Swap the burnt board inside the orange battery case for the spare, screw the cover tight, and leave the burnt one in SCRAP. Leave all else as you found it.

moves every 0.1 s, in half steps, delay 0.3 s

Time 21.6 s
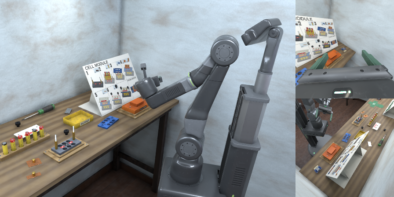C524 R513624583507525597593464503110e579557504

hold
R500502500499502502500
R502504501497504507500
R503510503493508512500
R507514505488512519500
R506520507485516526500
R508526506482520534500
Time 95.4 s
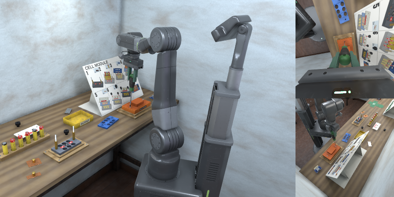C524 R491638616500600500417500556031e524558532

R500504500501386498500
R501504498500386500500
R501504498500386500500
R499504497501386498500
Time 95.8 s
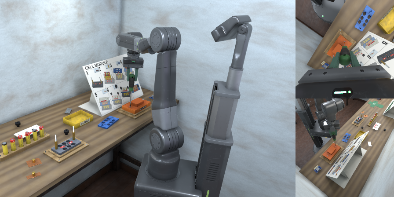C524 R490638616500600500403500474031e524558533

R499504497501388498500
R501504498500388500500
R501504498500386500500
R499504497503386499500
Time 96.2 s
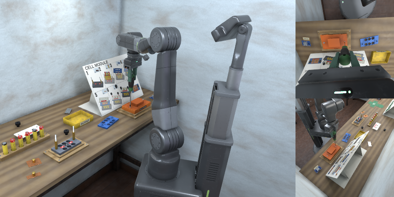C524 R490638616500600500457500410031e524558533

R499504497503386499500
R500504500500386500500
R500504500500386500500
R501504498502386501500
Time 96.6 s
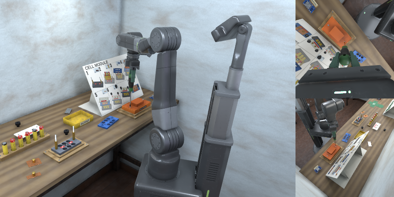C524 R490638616500600500539500408031e524558532

R499504497502386501500
R498504499500388500500
R498504499500394500500
R501504498502434501500
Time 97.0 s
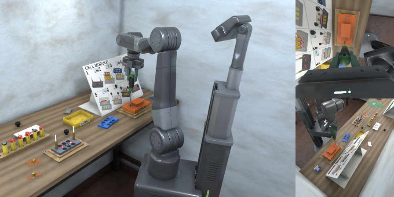C524 R491638616500600500595500470031e525558532

R501504498502476501500
hold
hold
R498494499
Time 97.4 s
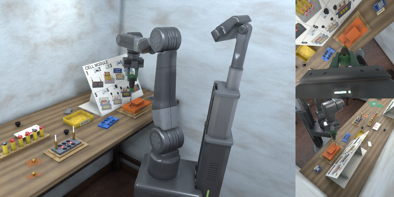C524 R491638616500600500596500529031e525558532

R498486499500506500500
R499488497500546500500
R501494498500590500500
R501498498500608500500
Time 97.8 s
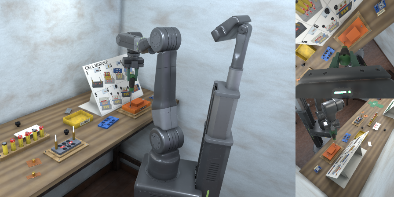C524 R490637616500600500596500529031e525558532

R501498498500610500500
R499498497500610500500
R499498497500612500500
R501500498500612500500
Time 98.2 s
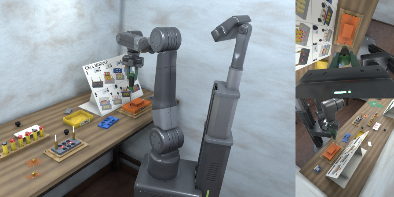C524 R490636616500600500593500464031e525558532

R501500498500612500500
R501498498500612500500
R501498498500610500500
R501498498500610500500
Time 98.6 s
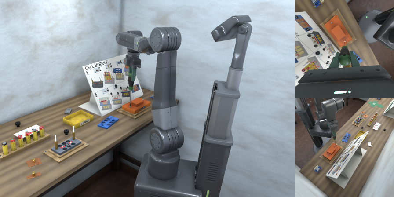C524 R490636616500600500534500406031e525558532

R501498498500612500500
R501498498500612500500
R501500498500610500500
R499500497500610500500
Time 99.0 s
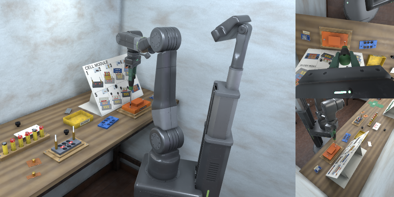C524 R490636616500600500451500413031e525558532

R499498497499612502500
R501498498501612503500
R501498498500612500500
R502498496500612500500
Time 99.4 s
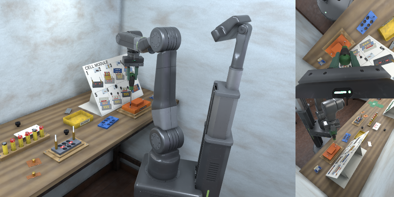C524 R490636616500600500405500469031e524558532

R501498498500612500500
R501498498500610500500
R501500498500602500500
R502508496500564500500
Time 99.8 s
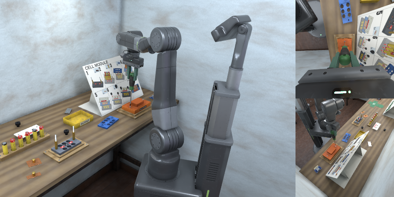C524 R490636616500600500415500552031e525558532

R499514497500514500500
R499510497502456501500
R501504498500412500500
R500504500500392500500
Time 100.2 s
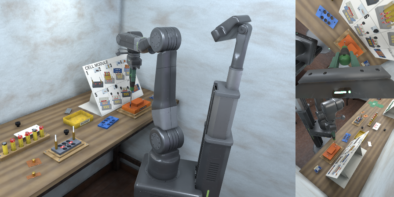C524 R491637616500600500468500595031e525558532

R498504499500386500500
R499504497500386500500
R499504497500386500500
R499504497500386500500
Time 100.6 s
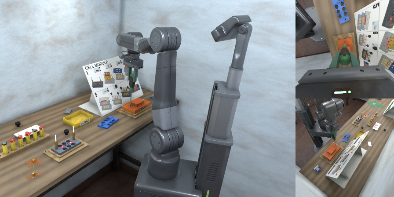C524 R491638616500600500417500556031e524558532

R499504497500388500500
R501504498500388500500
R501504498500386500500
R499504497501386498500
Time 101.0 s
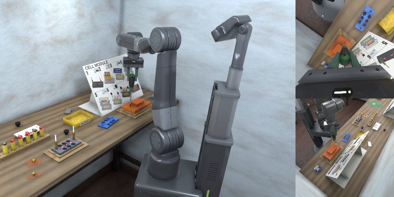C524 R490638616500600500403500474031e524558532

R499504497501386498500
R501504498500386500500
R500504500500388500500
R499504497501388498500
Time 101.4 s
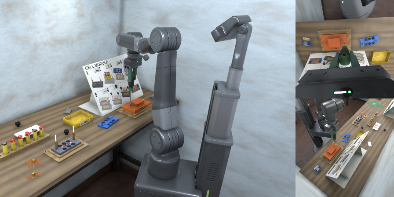C524 R490638616500600500456500410031e524558532

R499504497503386499500
R501504498502386501500
R500504500500386500500
R500504500500386500500
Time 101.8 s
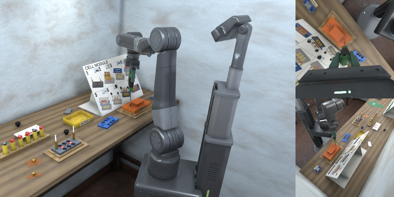C524 R490638616500600500529500404031e524558532

R499504497500386500500
R499504497502386501500
R501504498502394501500
R500504500500434500500
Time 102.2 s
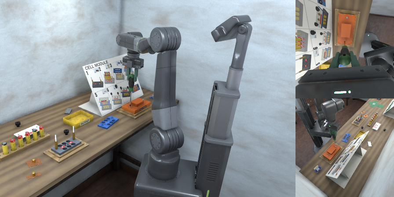C524 R490638616500600500595500470031e524558533

hold
hold
hold
R499494497
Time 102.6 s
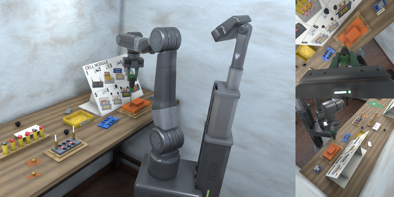C524 R490637616500600500596500529031e524558532

R499486497502506501500
R501488498502546501500
R501494498500590500500
R499498497500608500500
R499498497500610500500
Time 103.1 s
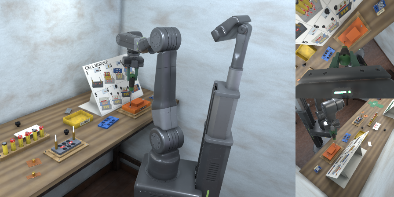C524 R490636616500600500596500528031e525558532

R501498498500610500500
R501498498500610500500
R501498498499612502500
R501498498499612502500
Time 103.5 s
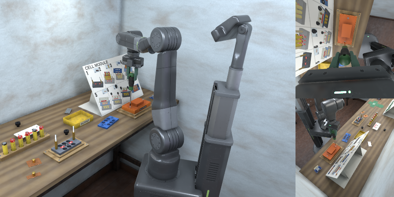C524 R490636616500600501589500454031e525558532

R501500498500610500500
R499500497500610500500
R499498497500612500500
R501498498500612500500
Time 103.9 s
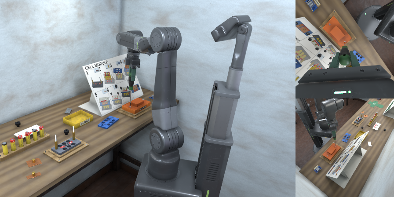C524 R490636616499600500523500403031e525558532

R501498498500612500500
R501498498499612502500
R501498498499610502500
R501500498500610500500
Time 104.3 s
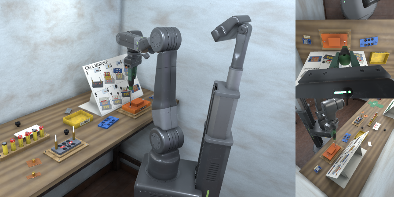C524 R490636616500600500442500419031e525558532

R501500498500612500500
R501498498500612500500
R501498498500612500500
R499498497500612500500
